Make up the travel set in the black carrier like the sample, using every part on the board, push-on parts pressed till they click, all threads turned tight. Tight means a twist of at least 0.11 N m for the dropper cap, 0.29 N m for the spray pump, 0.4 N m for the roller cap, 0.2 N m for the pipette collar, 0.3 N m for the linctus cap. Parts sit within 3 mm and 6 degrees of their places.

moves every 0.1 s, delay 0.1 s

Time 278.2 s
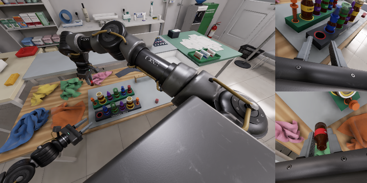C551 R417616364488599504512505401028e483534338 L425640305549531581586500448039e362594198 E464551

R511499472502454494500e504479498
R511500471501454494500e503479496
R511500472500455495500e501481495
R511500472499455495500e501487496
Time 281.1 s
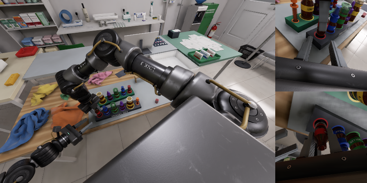C551 R434641320515599491551500586028e477540334 L425640305549531581586500448039e362594198 E464551

R500506500
R500506500
R500506500
R500506500
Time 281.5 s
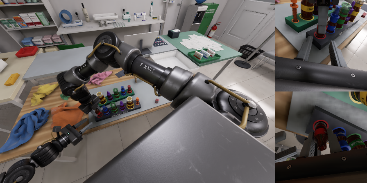C551 R434643320515599491551500586028e477542334 L425640305549531581586500448039e362594198 E464551

R500506500
R500505500
R500505500
R500505500
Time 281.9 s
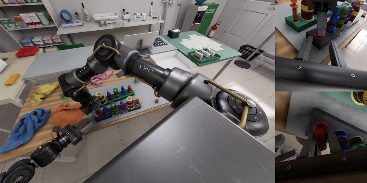C551 R434646319515599491551500586028e476544333 L425640305549531581586500448039e362594198 E464551

R500505500
hold
hold
R501501500500500500512
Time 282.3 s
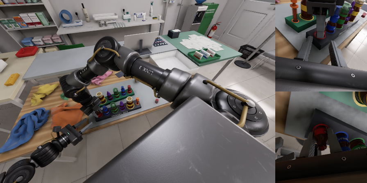C551 R434647320515599491551500586028e476545333 L425640305549531582586500448039e362594198 E464551

hold
hold
hold
R500498500
R500487500
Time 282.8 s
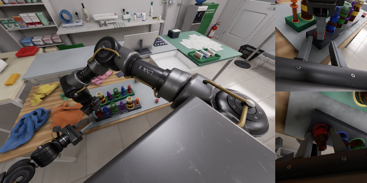C551 R434648320515598491551500586040e476545333 L425640305549531581586500448039e362594198 E464551

R500474501
R501458501
R503450502500500500490
R509456509500501500500
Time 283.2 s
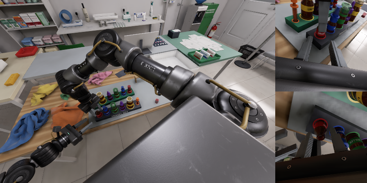C551 R434635320515599491551500586040e479534335 L425640305549531581586500448039e362594198 E464551

R516469517500503500500
R527483529501505500500
R536493539502507501500
R542499545502508501500
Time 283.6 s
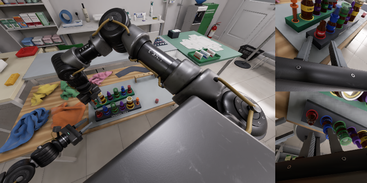C551 R442623329514599492556499583030e491527344 L425640305549531582586500448039e362594198 E464551

R544500547502508501500
R544500547503508501500
R545500548503508501500
R545500548503508501500
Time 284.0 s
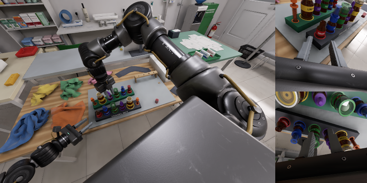C551 R460624348511599494565498576030e510526357 L425640305549531581586500448039e362594198 E464551

R544500547502508502500
R544500547502509502500
R544500547502508501500
R544500548503508501500
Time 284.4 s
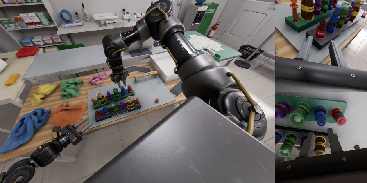C551 R476624365508600495573498569030e525526362 L425640305549531581586500448039e362594198 E464551

R544500547503508501500e542507509
R545500548502509502500
R544500547502508502500
R544500547502508501500
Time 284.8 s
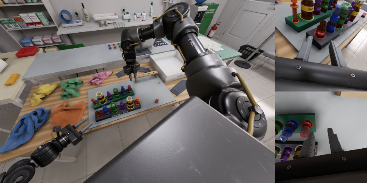C551 R496624387505600498581498558030e546529367 L425640305549531581586500448039e362594198 E464551

R544500547502508501500
R543500547502508502500e523512502
R544500547503509502500
R545500548502509502500
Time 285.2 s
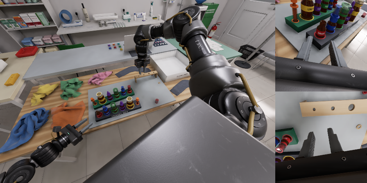C551 R514624407502600500587498548030e556533368 L425640305549531581586500448039e362594198 E464551

R543500547502508502500
R539504543502508502500
R534508538502507501500
R525517528502505501500e484530503
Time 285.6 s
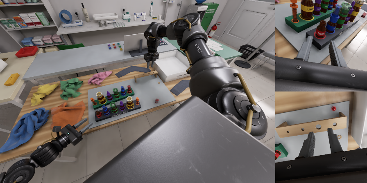C551 R531625425499600502593500537030e553539369 L425640305549531582586500448039e362594198 E464551

R514525517e484534503
R507533507e488532501
R501534503e490527500
R499532501e492524499
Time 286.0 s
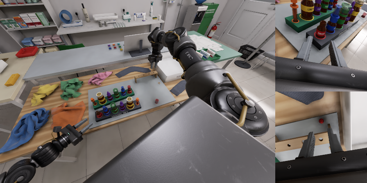C551 R537636432498600503594501535030e548552369 L425640305549531581586500448039e362594198 E464551

R499526501e493519499
R499517500
hold
hold
